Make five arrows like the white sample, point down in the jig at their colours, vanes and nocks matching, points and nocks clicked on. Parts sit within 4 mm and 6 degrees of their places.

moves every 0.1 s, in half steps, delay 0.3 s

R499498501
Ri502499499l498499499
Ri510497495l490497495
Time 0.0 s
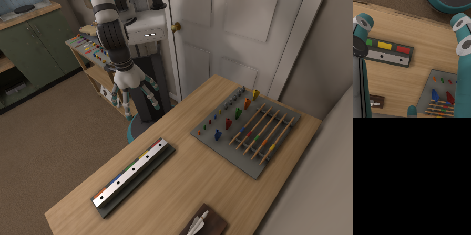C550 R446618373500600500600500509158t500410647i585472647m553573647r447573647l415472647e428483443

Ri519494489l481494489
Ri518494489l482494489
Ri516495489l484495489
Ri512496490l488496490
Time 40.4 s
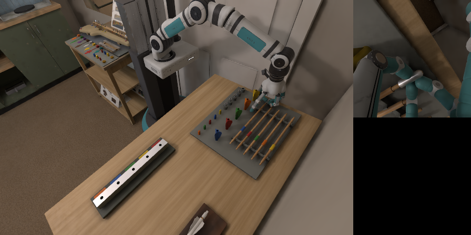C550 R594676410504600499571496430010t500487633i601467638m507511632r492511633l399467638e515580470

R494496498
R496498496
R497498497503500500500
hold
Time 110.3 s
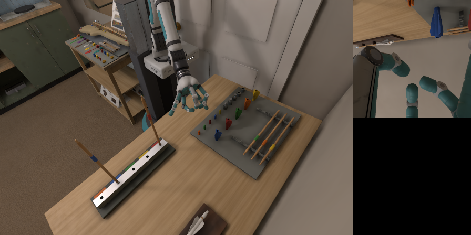C550 R507642375529549418567428481022t500481632i613463629m511516633r489516632l391465633e466544498

hold
hold
hold
hold
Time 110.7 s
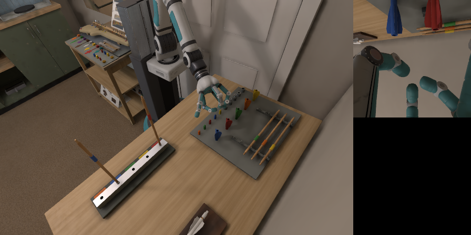C550 R528642374537549421569428488022t500481632i613463629m511516633r489516632l391465633e472544493

hold
hold
hold
R506504505506500500500
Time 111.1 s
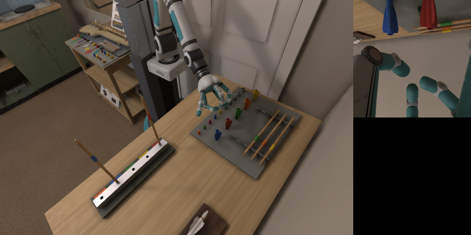C550 R527642375537549421568428488022t500481632i613463629m511516633r489516632l391465633e471544494

R515510513516500500500
R527518527528502501500
R538522539538502502500
R547526550546502506500
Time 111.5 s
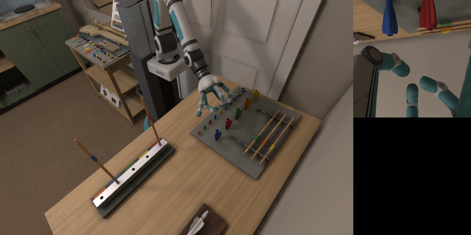C550 R528643376537551423568429486022t500481632i613463629m511516633r489516632l391465633e472544494

R549528559551504508500
R551526569552506511500
R550522576552508514500
R547520582552508520500
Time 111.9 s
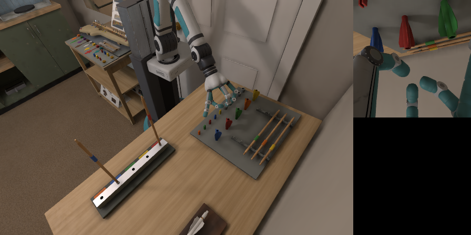C550 R536649385534573441570438464022t500481632i613463629m511516633r489516632l391465633e473544493

R546518587552508522500
R543518587548510524500
R539518583541510526500
R528522565531508522500
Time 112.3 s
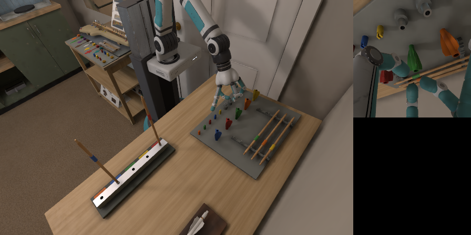C550 R547654403521593471573465441022t500481632i613463629m511516633r489516632l391465633e480546489

R518526546522504517500
R507526525513502509500
R502520510
R497510503
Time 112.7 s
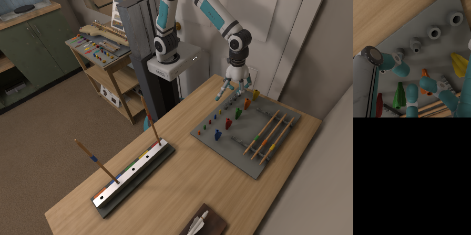C550 R554659419503600496572495430022t500481632i613463629m511516633r489516632l391465633e489549484

hold
hold
hold
R499504499
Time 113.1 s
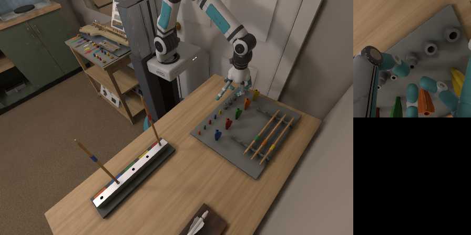C550 R554663422500600500571500430022t500481632i613463629m511516633r489516632l391465633e490550483

R499512499
R497522500
R499528501
R499528501
R497526500
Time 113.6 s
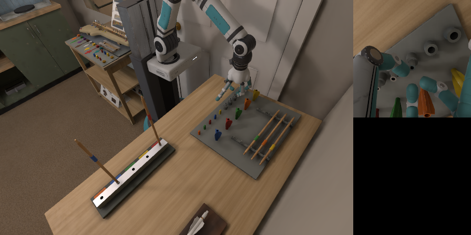C550 R554665421500600500571500430022t500481632i613463629m511516633r489516632l391465633e491550482

R497518500
R497510500t500501500m499498500r501499500
Rt500505500m497496500r502496500
R497500500m497496500
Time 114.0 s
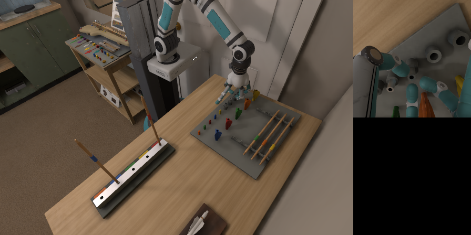C550 R554671421500600500571500430022t500481632i613463629m511516633r489516632l391465633e493552480

Rt500504500m497496500r503496500
Rt500505500m497496499r503496500
Rm497496499r503496500
Rt500505500m497496500r503496500
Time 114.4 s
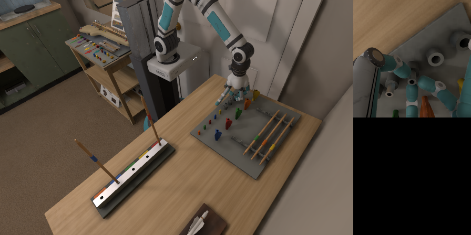C550 R554672421500600500572500430015t500485632i613463629m509512633r491513632l391465633e493552480

Rt500501499m500499499r500500499
R500492500t500502497i498501502m499498497r501498497l498499498
R499482501t500503496i494502505m498497496r502498496l501500501
R492468509r502498498l503501503
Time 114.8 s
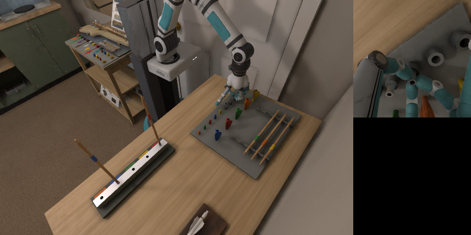C550 R554672421500600500572500430008t500488633i613463629m507510634r493510634l391465633e493552480

R484460521501500501500t500503499i494502505m498498499l504501503
R470464540i494502505l504501503
R459474558i494502505
R449494572i494502504l503501502
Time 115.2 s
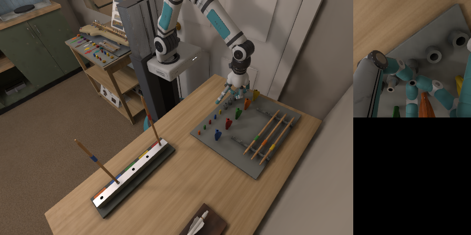C550 R554668423500600500571500430008t500488632i608465634m507510632r493510632l393465635e490550483

R444514576m498497498l503501502
R453530562l503501502
R468538542i497501502l503501502
R484540521r501498499l503501502
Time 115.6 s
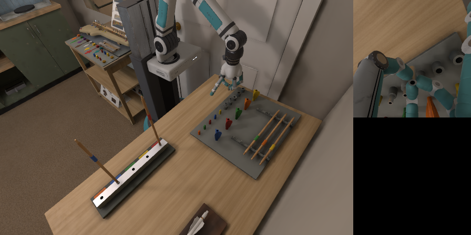C550 R545664436500600500571500430008t500488633i601467639m507510633r493510632l397467637e480545493

R492534506
R497522500
R497512500
R497504497
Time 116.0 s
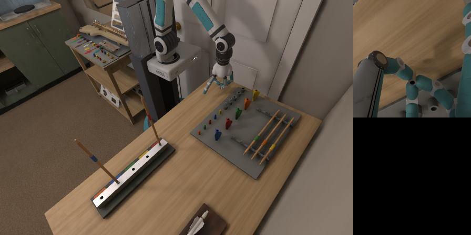C550 R539673444499600500571501430008t500488633i598468641m507510633r493510632l400468640e480545494

R494502495
R490502491
R485502490
R488504492
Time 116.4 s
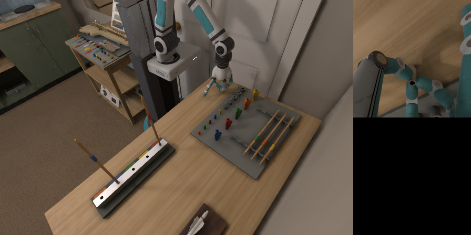C550 R539675443499600500572501430008t500488633i597468641m507510633r493510632l401468640e481545493

R493504493t500502498m498499499l501500500
Rt500501499m499500500r501499499
R496502499t500499500m500500501r500500499l499500500
Rm501501500l499500500
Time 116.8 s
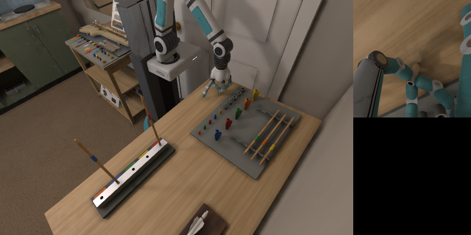C550 R537675442500600500571501430008t500488633i597468641m507510632r492510633l401468640e481545492

Rt500499500r500501499
Rt500499500m501501500r499501500
Rt500497500m502503500r498503500
Rt500493500i505498497m504505500r496506500l495498497
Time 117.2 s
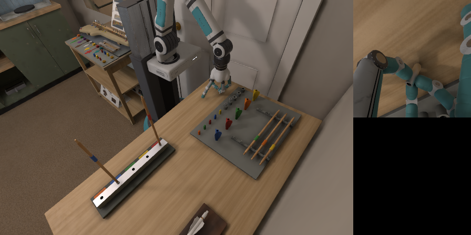C550 R536676441499600501571501430010t500487633i597468641m508510633r492511633l400468640e481545492

Ri510497493m504505500r497505500l491497493
Ri512496491l491497493
Ri510497492l492497493
Ri507498494l493498494
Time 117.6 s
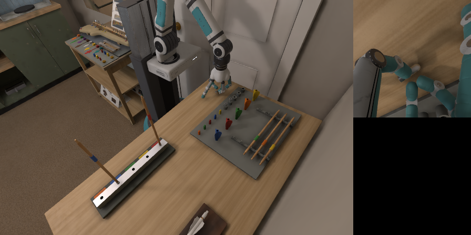C550 R536676441499600500571501430019t500482633i599468640m510513632r489514632l399467639e481545492

R496498499m500501500
R493496493i503499498
R487494488
R479490481
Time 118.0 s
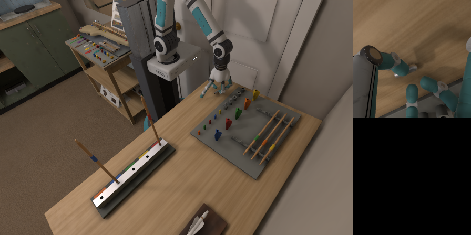C550 R536676441499600500571501430025t500480633i611464631m512516632r488517633l389464631e481545492

R473488476
R477490477
R485494484
R491496492i502499498
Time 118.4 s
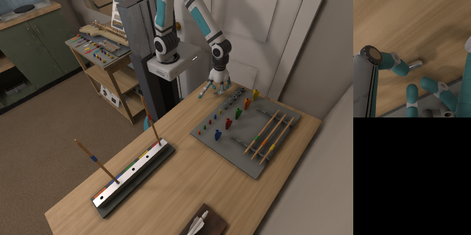C550 R533674438499600501572501430025t500480633i612464630m512517632r488517633l388464630e479545492

hold
hold
hold
R503504508499506499500t500501500r500499500
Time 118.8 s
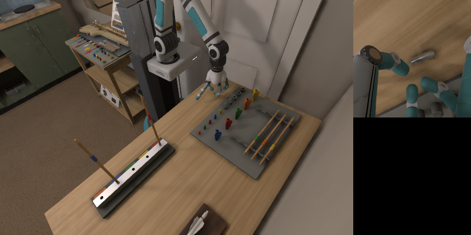C550 R531673435500600501571501430025t500480633i612464630m512517632r488517633l388464630e478545492

R508508515497512500500t500503498i498501502m499498498r502498498l502500502
R514514520497518503500t500501500i499500500m499499500r501499500l499500499
R517520523497520503500t500501499i499500500r501499499l500499500
R512524519497516500500t500502499i497501502m499499499r501499499l502501502
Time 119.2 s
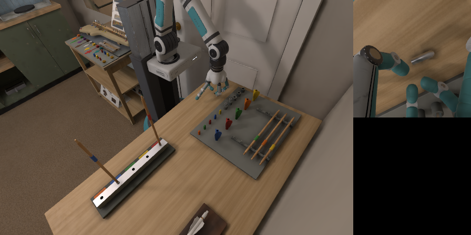C550 R531674436500600500569500428025t500480633i613463629m512517632r488516633l388464630e479545492

R506524511497508500500t500500501i502500499m500499501r500500501l498499498
R500516503500504500500r500500501l499500498
R499508499t500500501r500500501
R499502499t500504500m498497500r502496500l499500499
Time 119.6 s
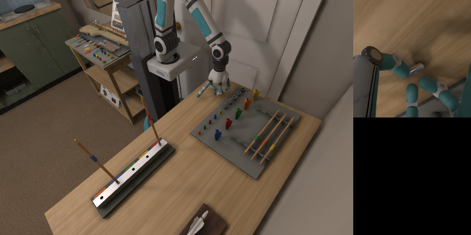C550 R534679440498600498560499420021t500482631i611464631m511515632r489515632l389464631e482546491

R497502500t500505500m497496500r503496500
Rt500505500m497496500r503496500
R497500500t500505500m497496500r503496500
Rt500501500m498498500r503496500
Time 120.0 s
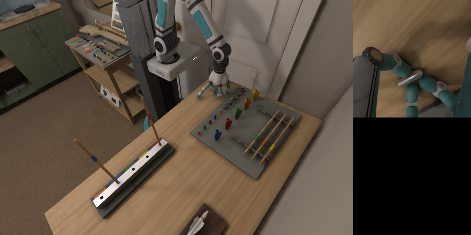C550 R535681440498600498559500419018t500484633i613464629m510514633r490514633l387463629e483546490

Rt500501499m499499499r501499499
R497500500t500503497i498500502m498498497r501498497l504501503
R497494500i496501504m499498498l506502505
R500484500t500503498i494502505r501498498l506502505
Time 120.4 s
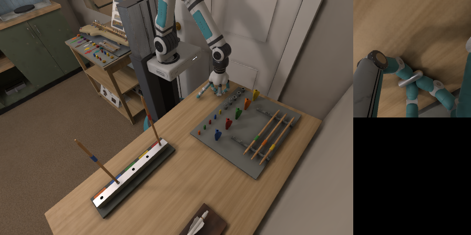C550 R535681440498600498559500419011t500487633i613464629m508511633r492511634l387463629e483546490

R511468491499498499500t500502499l505502504
R523458480499496499500i497501502m500499499l505501504
R542450462497494500500l505501504
R562446445497494500500
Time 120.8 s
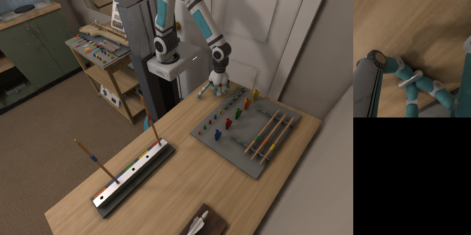C550 R535679440498600498559500419010t500487632i607465634m508511632r492511632l392465633e482546491

R578444433496492499500r500499499l503501502
R585446428494492498500
R589448427493492496500
R592452427491490495500
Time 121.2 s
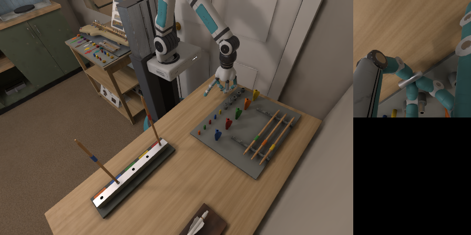C550 R546668431498600496563498422011t500487633i602467639m508511632r492511632l397466637e486547488

R595464429491490495500
R598478432494490495500
R604500443494492495500
R608520454496492496500
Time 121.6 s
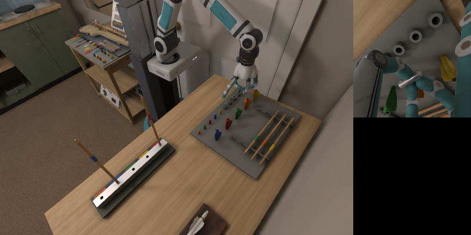C550 R566657415501600491568492427011t500487633i602467639m508511632r492511632l399467638e497553480

R610536467497494495500
R605548475500498492500
R584554484
R559554488500500494500
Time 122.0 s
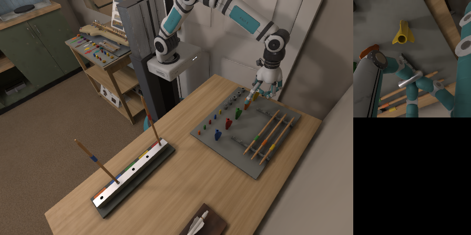C550 R589659403504599488572489431011t500487633i602467639m508511632r492511632l399467638e513566469

R532546491500500494500
R511536494
R498524496
R494514498
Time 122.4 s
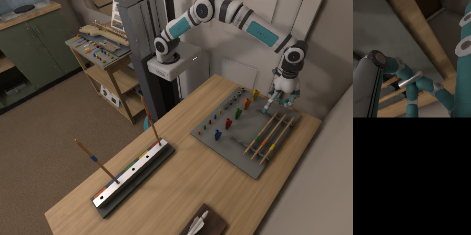C550 R606670400507599489572487432011t500487633i602467639m508511632r492511632l399467638e523579464

R496504499
hold
hold
Rt500502498m501499500r500498500
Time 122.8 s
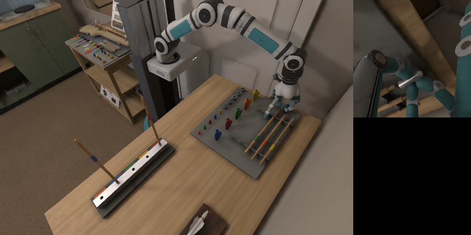C550 R607675399508599488572486432011t500487633i602467639m508511632r492511632l399467638e524580463

hold
hold
hold
R497496500
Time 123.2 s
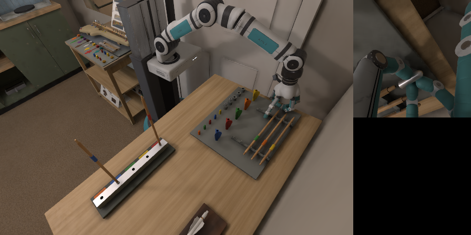C550 R607676399508599488572486432011t500487632i602467639m508511632r492511633l399467638e524580463

hold
hold
hold
R494498498
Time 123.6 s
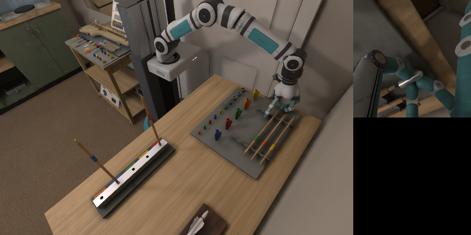C550 R607675399508599488572486432011t500487632i602467639m508511632r492511633l399467638e524580464

R491500495500502500500
R490500494
R491500492
R491498492
R490498494
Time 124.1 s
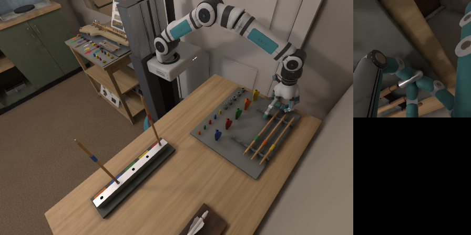C550 R606676398508599488571486431011t500487632i602467639m508511632r492511633l399467638e523580463

R490496496
R491496498r501498498
R491496498
R491496498
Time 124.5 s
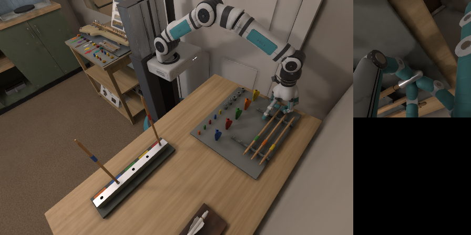C550 R604676397508599488571486431011t500487632i602467639m508511632r492511633l399467638e523580463

R493496499
R494496498
hold
hold
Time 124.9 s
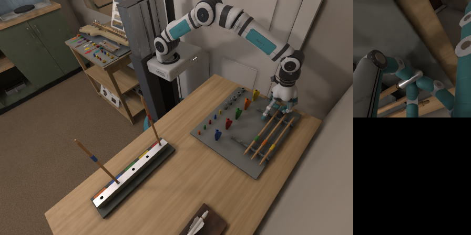C550 R603675396508599488571486431011t500487632i602467639m509511632r493511633l399467638e522579463

hold
R497500500
R497500497
R494500495
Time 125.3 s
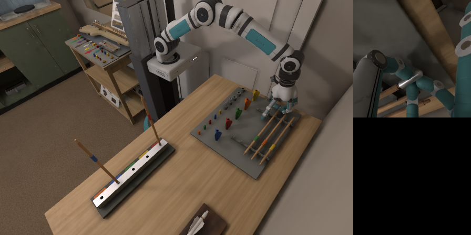C550 R603675396508599488571486431011t500487632i602467639m509511632r493511632l399467638e522579462

R491498492
R491498492
R491498495
R496498499
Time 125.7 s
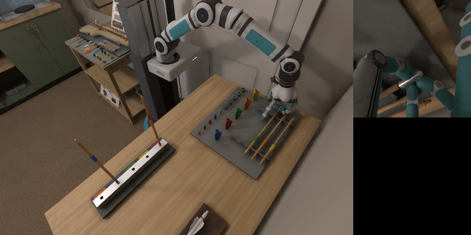C550 R602675395508599488571486431011t500487632i602467639m509511632r493511632l399467638e522579462

R500498503
R502498504
R502498504
R502498504
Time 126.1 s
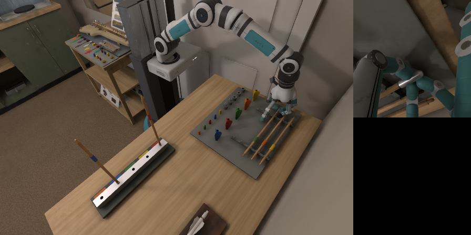C550 R602676394508599488571486431011t500487632i602467639m509511632r492511632l399467638e522579462

hold
hold
hold
R497496500t500501500i503499498m500499500
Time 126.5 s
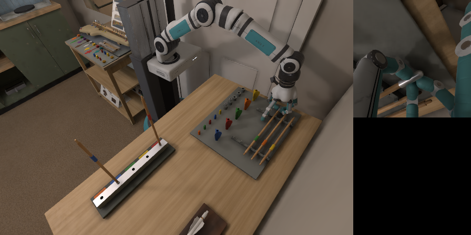C550 R603676395508599488571486431011t500487632i602467639m509511632r492511632l399467638e522579462

R497494500t500501500i501500500m500499500r500499500
R497490500t500499500m500501500r500501500
R496484499m501501500r499501500
R490472494501500499500t500499500i499500501m501501500r499501500
R482464484t500501500i500500501m500499500r500499500
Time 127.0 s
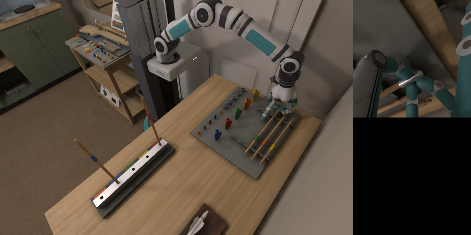C550 R603675395508599488571486431011t500487633i602467638m509511633r492511633l399467638e522579462

R464462465t500497500i505498496m502502500r498502500l494498496
R444468445500500497500i507497494m501502500l492497494
R426478429501500496500t500496500i508497493l491497493
R417484421501500496500t500498500i507498494l494498495
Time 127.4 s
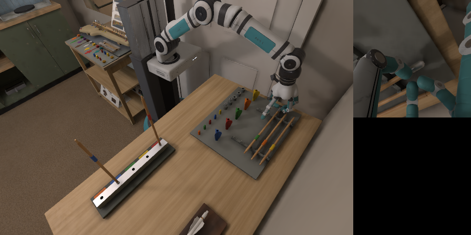C550 R600669393509599489571486431013t500486633i602467638m509512633r492512633l399467638e519577461

R426494429498500496500i507498494l496499496
R442504445i504499497l497500498
R464508468499500499500i503499497l498500498
R482510484
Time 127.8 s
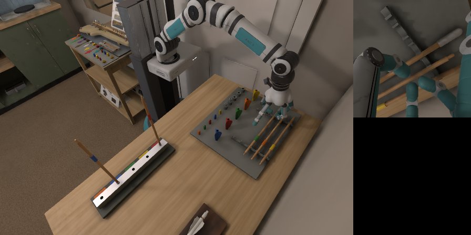C550 R585665377512599489571484431019t500483633i608465633m510514633r490514633l390464631e511574456

R493506496i503499497
hold
hold
hold
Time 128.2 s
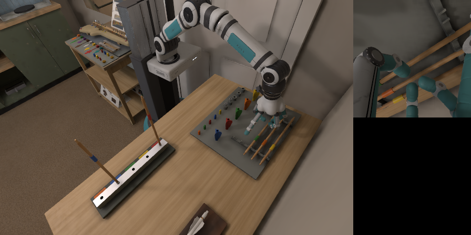C550 R579667371513599488571483431019t500483632i610464632m510514633r490514633l388464629e509575454

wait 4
R499504501
R499512501
R500520500
R501524499499500499500
